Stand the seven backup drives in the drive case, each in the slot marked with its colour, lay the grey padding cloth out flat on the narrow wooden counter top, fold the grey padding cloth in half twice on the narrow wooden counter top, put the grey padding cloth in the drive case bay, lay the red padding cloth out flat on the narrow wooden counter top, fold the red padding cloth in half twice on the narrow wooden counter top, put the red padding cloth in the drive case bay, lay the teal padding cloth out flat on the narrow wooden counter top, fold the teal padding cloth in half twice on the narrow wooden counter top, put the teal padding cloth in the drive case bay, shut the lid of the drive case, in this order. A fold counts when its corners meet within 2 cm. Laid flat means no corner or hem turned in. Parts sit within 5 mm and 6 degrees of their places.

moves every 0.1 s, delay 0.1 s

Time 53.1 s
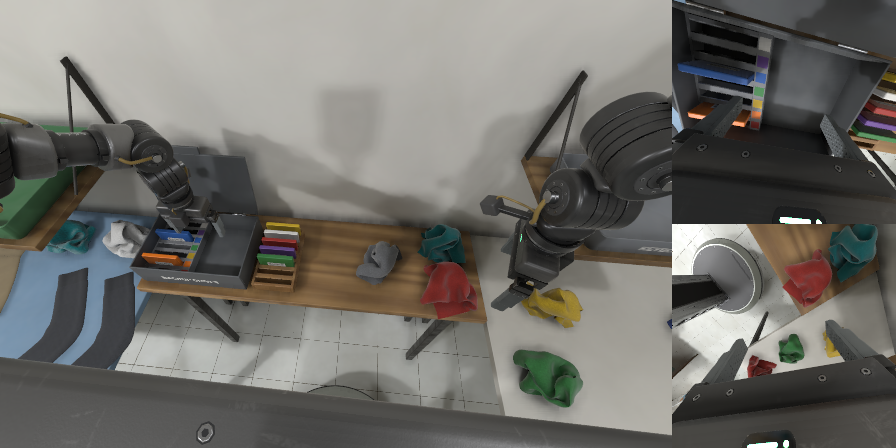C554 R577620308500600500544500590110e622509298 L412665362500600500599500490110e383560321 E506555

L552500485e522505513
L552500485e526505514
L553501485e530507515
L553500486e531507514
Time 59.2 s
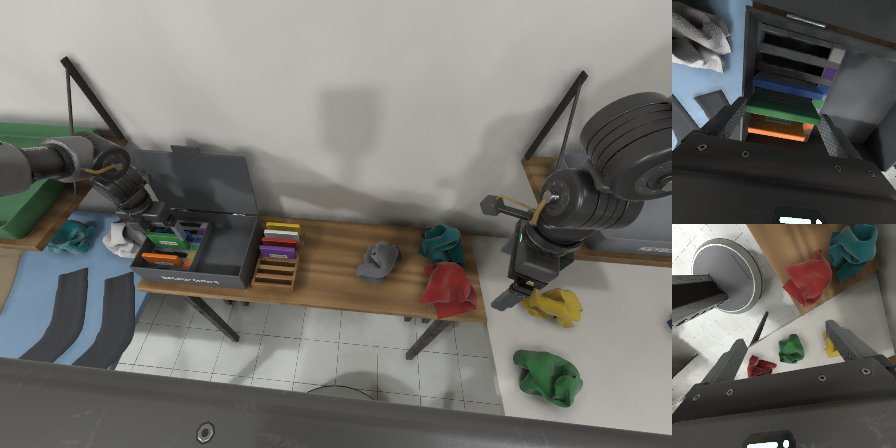C554 R577620308500600500544500590110e622509298 L381671363500600500599500490099e375563314 E506555

hold
hold
hold
L500500500500500500511
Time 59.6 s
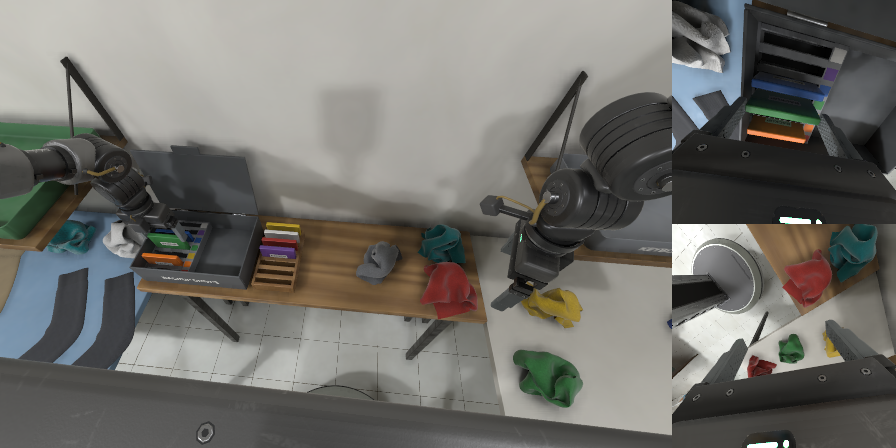C554 R577620308500600500544500590110e622510298 L381672363500600500599500490099e375564314 E506554

hold
hold
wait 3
L502495500
L505490499
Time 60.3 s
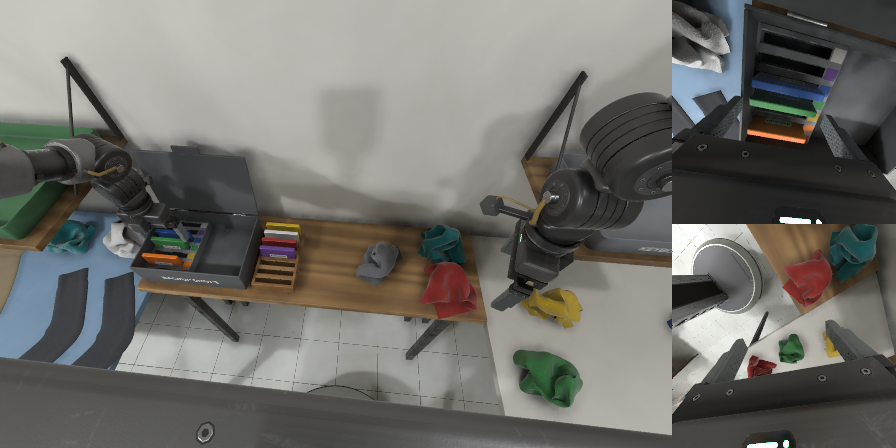C554 R577620308500600500544500590110e622510298 L381672363500600500599500490110e375564314 E506554

L513485499
L523484498501500500500
L535488497502500500500
L544494495502500500500
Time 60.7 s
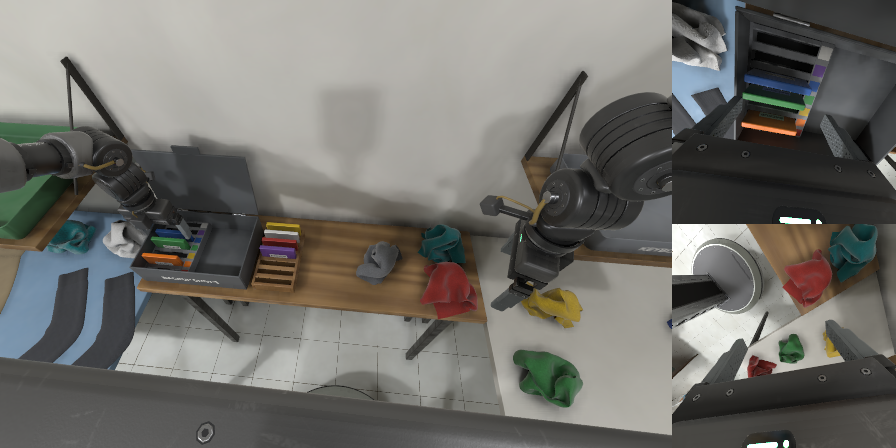C554 R577620308500600500544500590110e622510298 L386667363500600501599500490110e374561314 E506554

L552497495502500499500e509499508
L554499495503500499500e512500510
L554500495503500499500e516502513
L554500494503500500500e519504514
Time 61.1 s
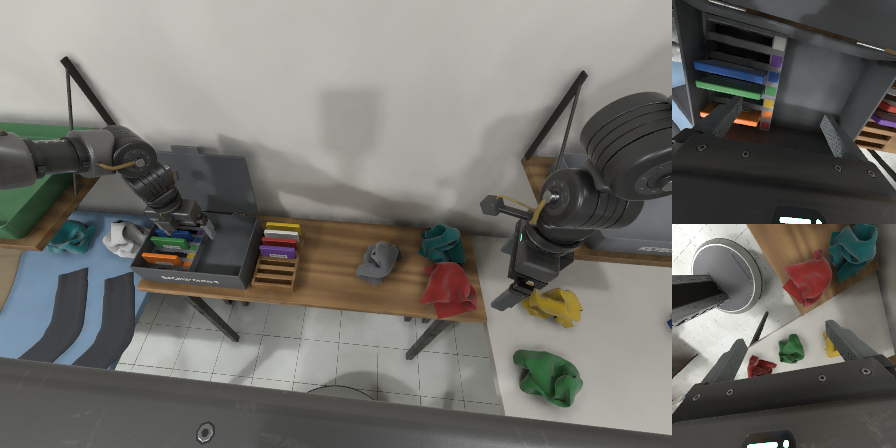C554 R577620308500600500544500590110e622509298 L406665361500600504599500490110e377560316 E506555

L554500495503500500500e523505516
L555499495503500499500e525507516
L554500494502500499500e528506517
L554500494502500499500e531507517
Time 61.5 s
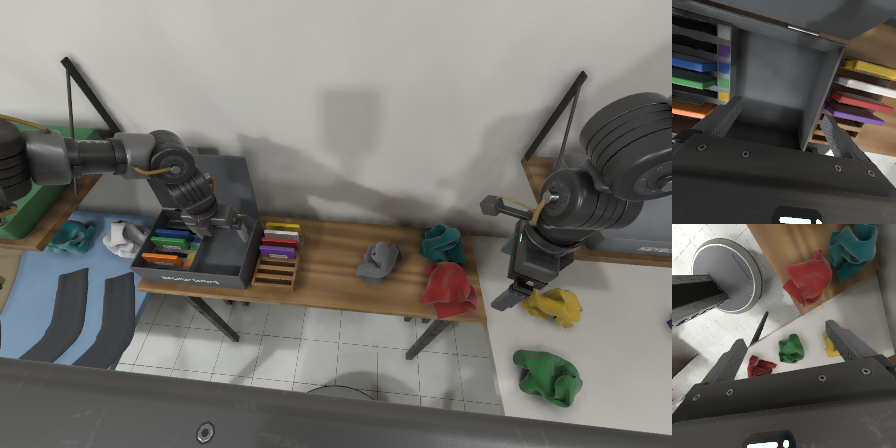C554 R577620308500600500544500590110e622510298 L428665359501600509600500490110e386562323 E506554

L553500495503500500500e534506517
L551502495503500500500e536507516
L544505496
L534510497501500499500
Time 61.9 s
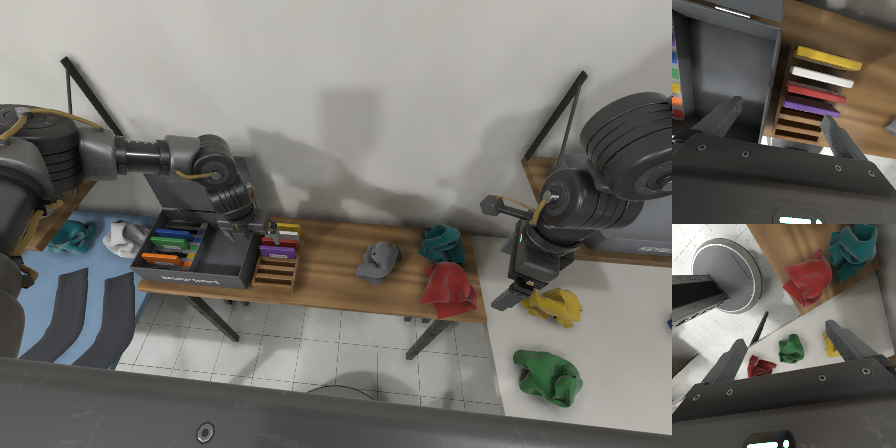C554 R577620308500600500544500590110e622509298 L450665356501599512600500490110e400565330 E506554

L521515498501500499500
L510518498
L504518499
L501517500
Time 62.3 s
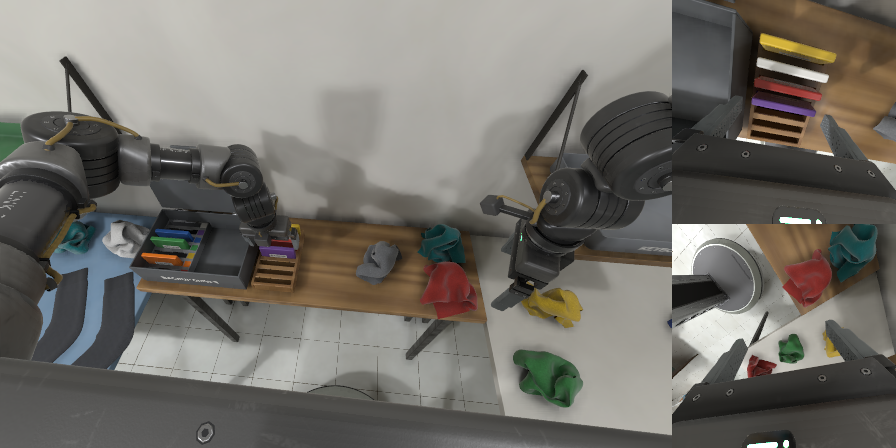C554 R577620308500600500544500590110e622509298 L460671355501599514600500491110e409572332 E506554

L500512500
L500508500
L500503500
hold
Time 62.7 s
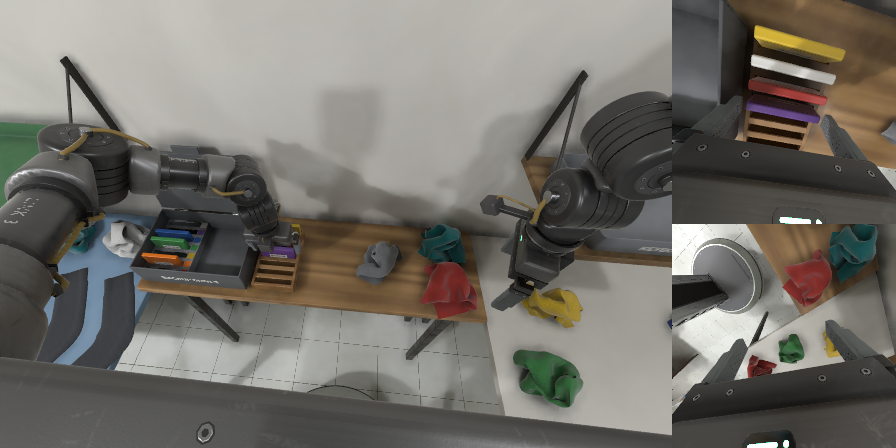C554 R577620308500600500544500590110e622509298 L460676355502599514600500490110e409574331 E506554

hold
L500500500500500500478
hold
hold
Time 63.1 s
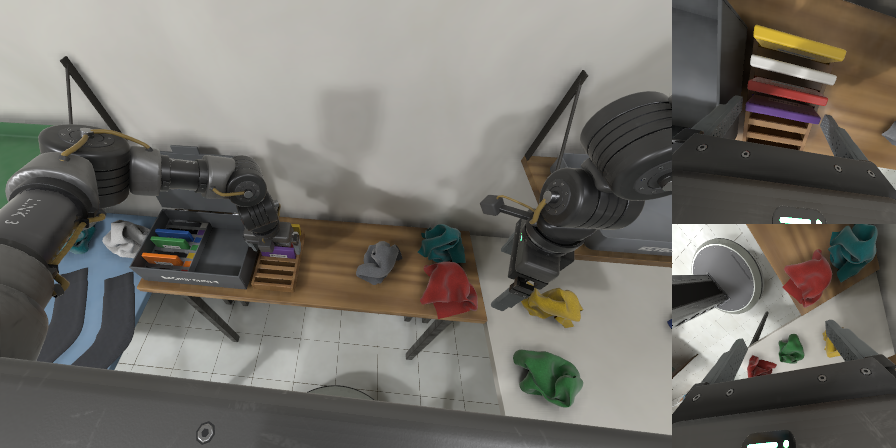C554 R577620308500600500544500590110e622509298 L460676356502599514600500490108e409574331 E506554

hold
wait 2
L500496500
L500491500
L500483500
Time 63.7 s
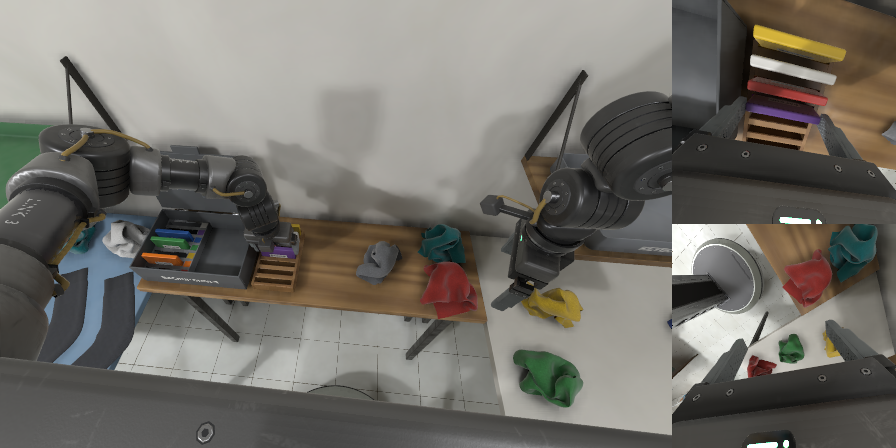C554 R577620308500600500544500590110e622509298 L460676355502599513600500490099e409574331 E506554

L500476499e496483503
L500469500e496477504
L499466500
L495465500
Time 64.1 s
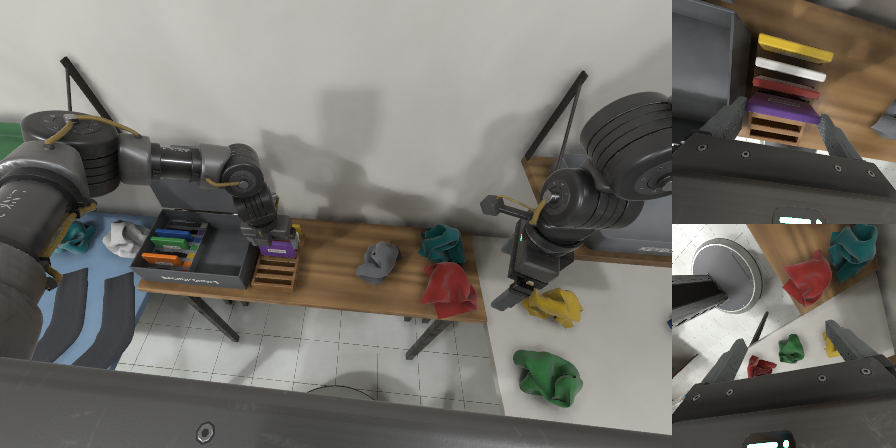C554 R577620308500600500544500590110e622510298 L460665355502599514600500490099e407566332 E506554

L489467501
L478475504
L467482507
L456491510e467489486
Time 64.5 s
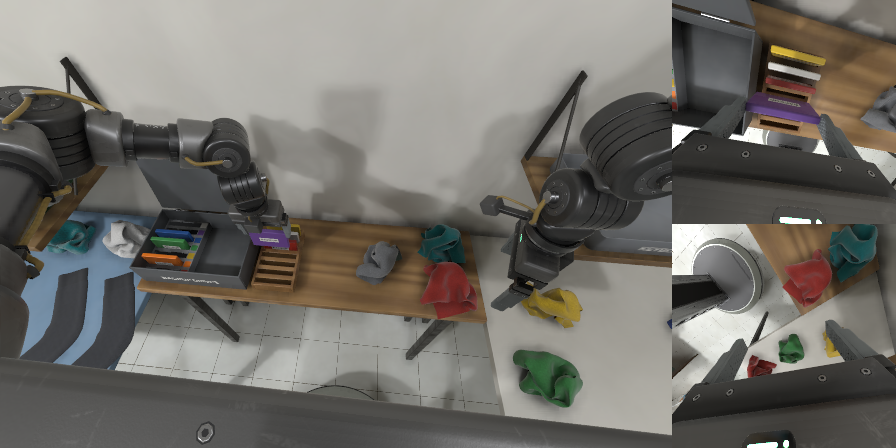C554 R577620308500600500544500590110e621510298 L454653357502599514600500490099e398558330 E506554

L450496514e466489484
L446499515
L447499516
L446499516
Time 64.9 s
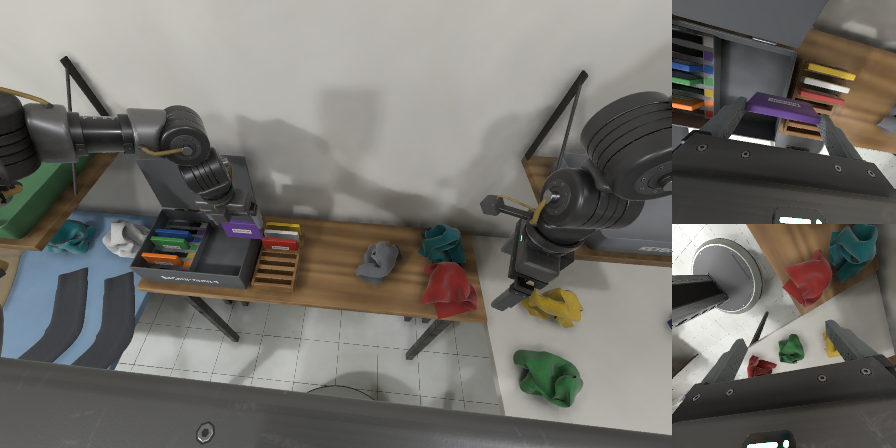C554 R577620308500600500544500590110e622509298 L437652361502599513600499490099e388555325 E506555

L447500516
L446500515501500501500
L447500515e482496485
L446499516e486495488
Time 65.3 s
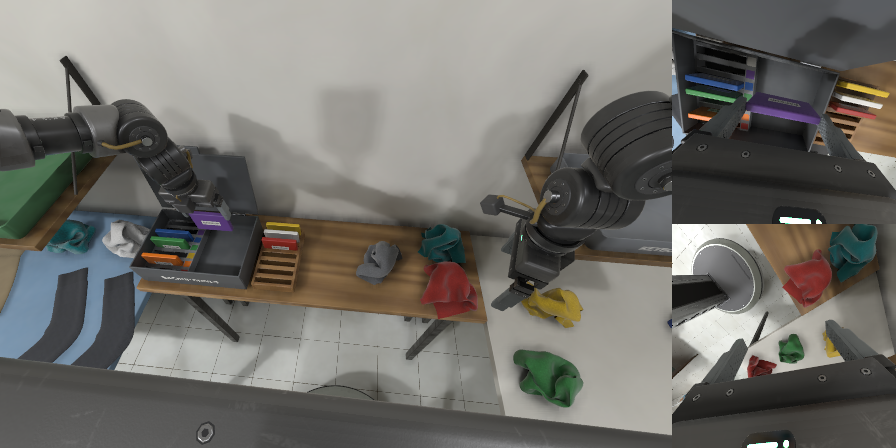C554 R577620308500600500544500590110e622509298 L414652368502599514600500490099e378555318 E506554

L447499516e490498492
L451501513e493500495
L457504511
L468508508
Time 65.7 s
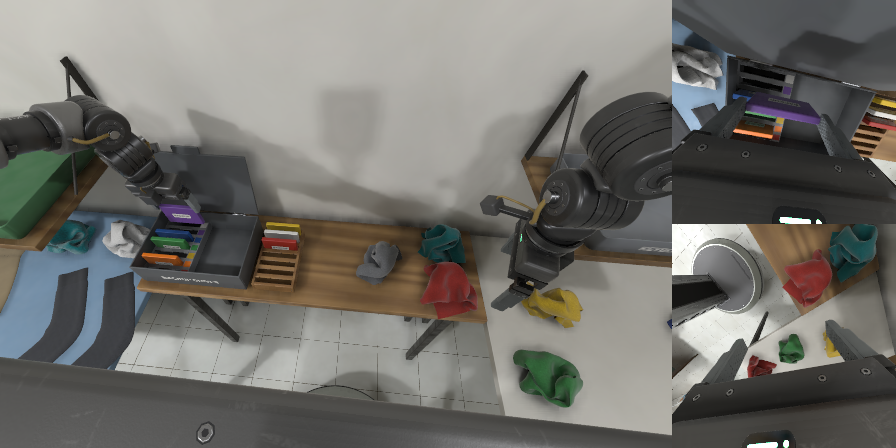C554 R577620308500600500544500590110e622509298 L393652374502599514600500490099e373554314 E506554

L478513504
L489518501
L496521501
L500522500
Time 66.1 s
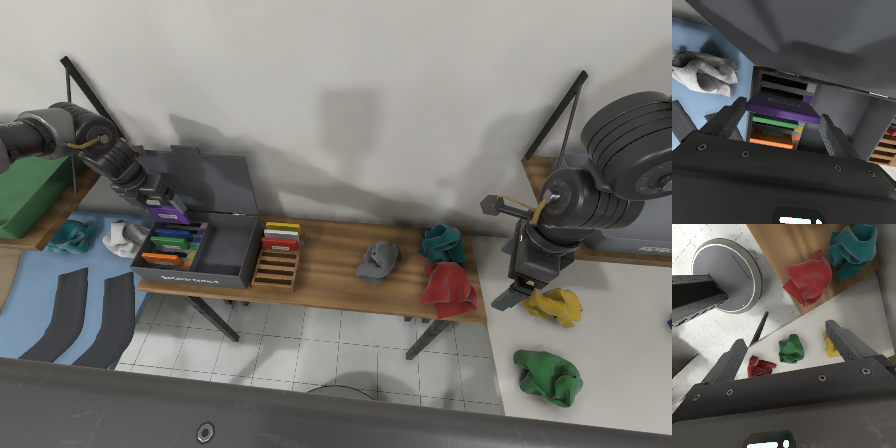C554 R577620308500600500544500590110e622509298 L383657376501599514600500490099e373557314 E506554

L500520500
L500515500
L500510499
hold
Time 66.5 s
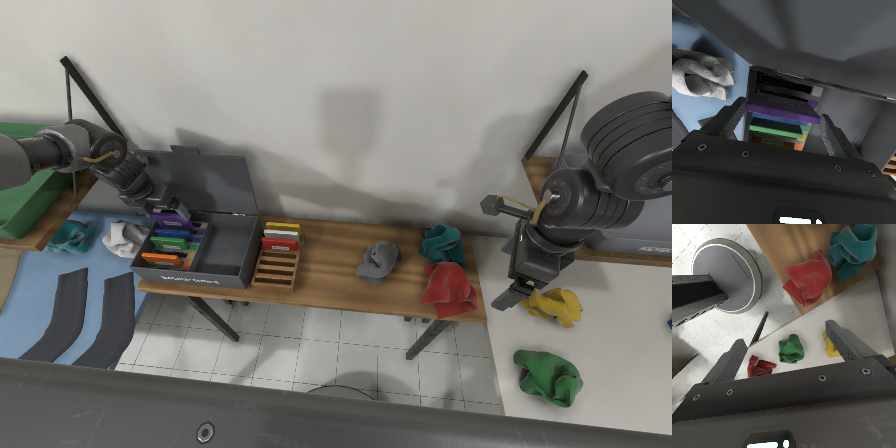C554 R577620308500600500544500590110e622509298 L382666376501599514600500490099e376563315 E506554

L500501499
hold
L500500500
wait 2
L500500500
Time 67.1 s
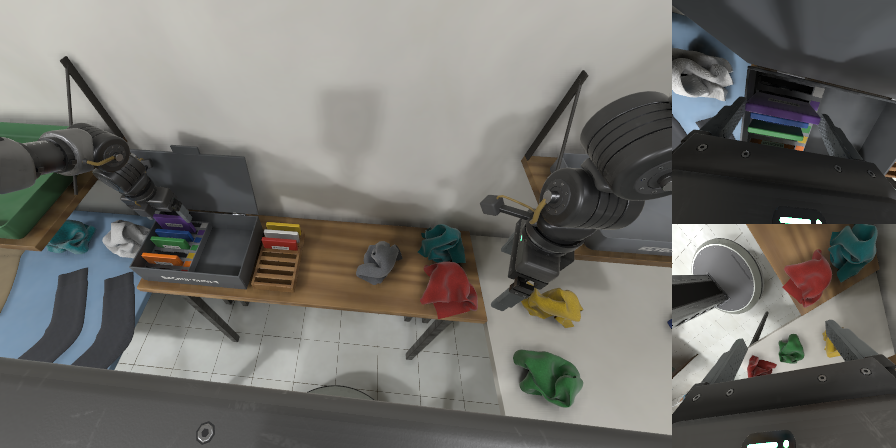C554 R577620308500600500544500590110e622509298 L383667376501599514600500490099e376564315 E506554

L500502500
L501504500
L501505500
L500505500
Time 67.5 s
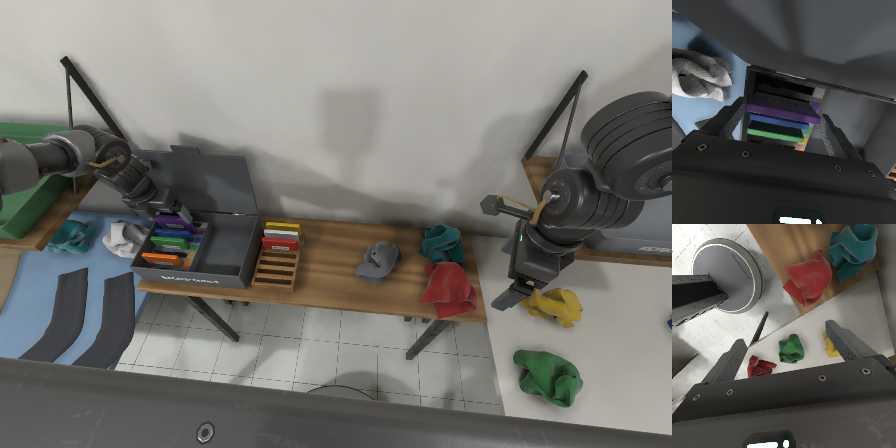C554 R577620308500600500544500590110e622509298 L383668376501599514600500490099e377565315 E506554

L500505499
L500505499
L500503500
L500501500
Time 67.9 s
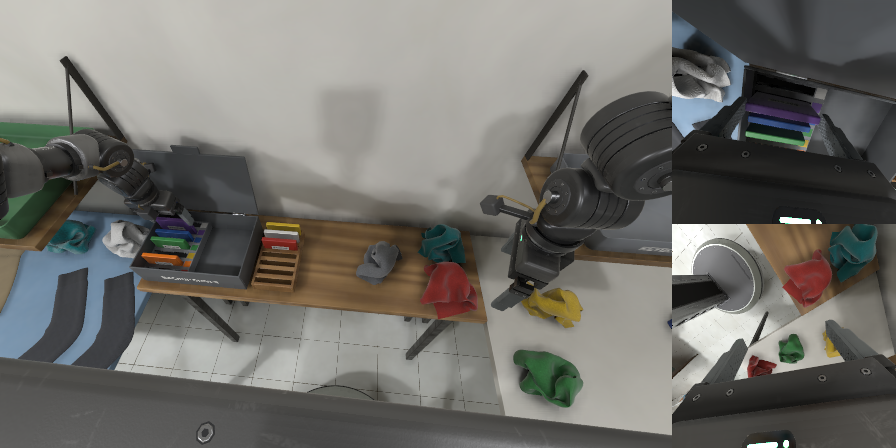C554 R577620308500600500544500590110e622509298 L383671376501599514600500490099e377566316 E506554

hold
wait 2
L500500500500500500511
hold
hold
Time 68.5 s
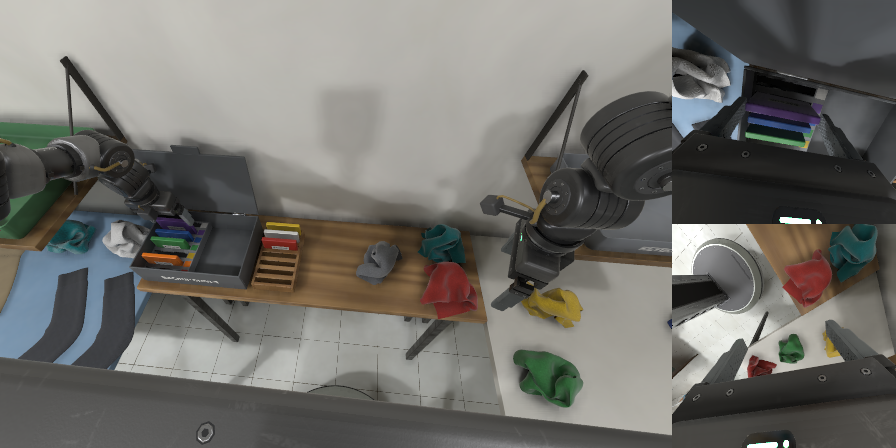C554 R577620308500600500544500590110e622509298 L383671376501599514600500490100e378567316 E506554

hold
hold
hold
L502495500
L506490499
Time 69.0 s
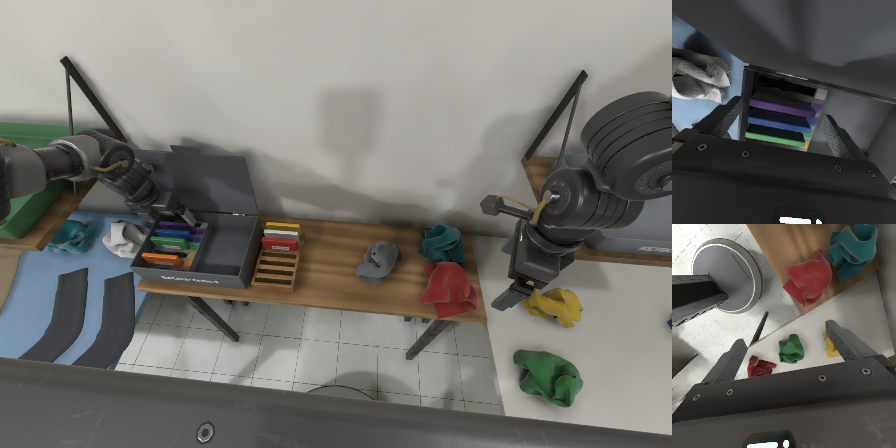C554 R577620308500600500544500590110e622509298 L383671376501599514600500490110e378567316 E506554

L514486498499500500500e499487501
L523486495
L535489494498500500500
L545494492497500500500
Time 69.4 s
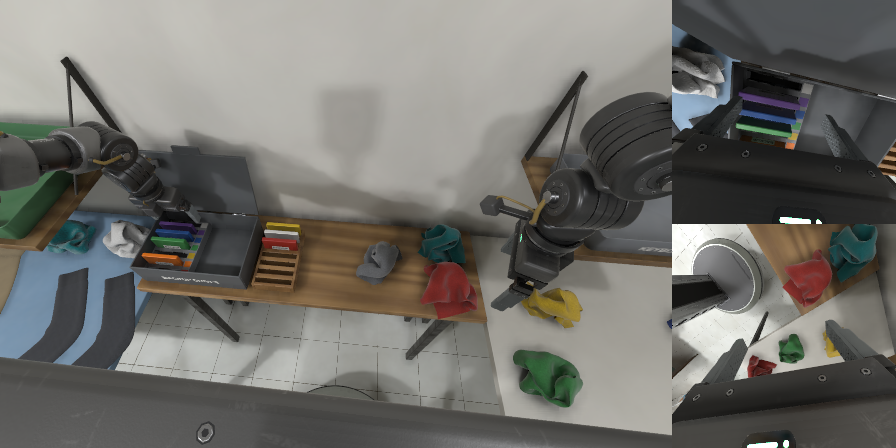C554 R577620308500600500544500590110e622510298 L390666375501599513600500490110e377563316 E506554

L551497491497500500500
L553499490497500500500e517500512
L553500490497500500500e522500516
L553500490497500500500
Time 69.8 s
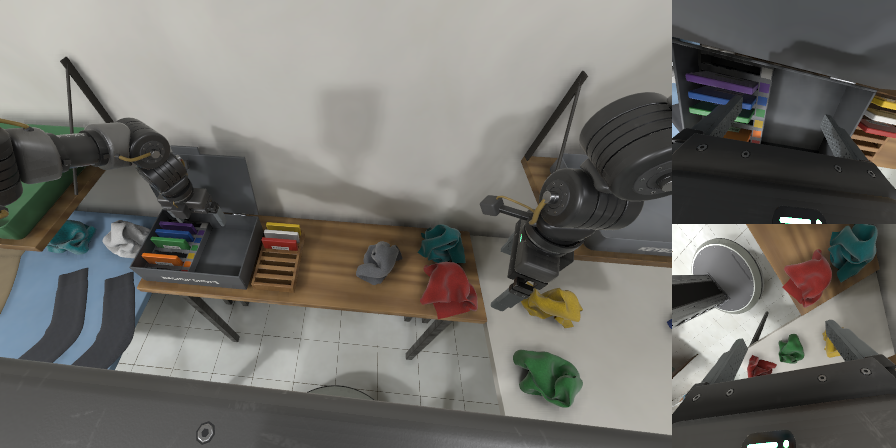C554 R577620308500600500544500590110e622510298 L413665371501600509600500490110e384562322 E506554

L553500489497500500500
L553500489497500500500
L553500490497501500500
L554500490497501500500e535503516
